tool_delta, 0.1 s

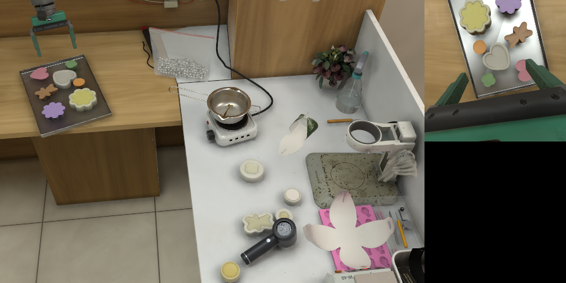R -509 1124 1369, 16 91 -39, -93 0 -38, 110. Base. Camera 1248, 2 76 65, 100 -2 0

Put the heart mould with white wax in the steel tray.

R499499486500501500500
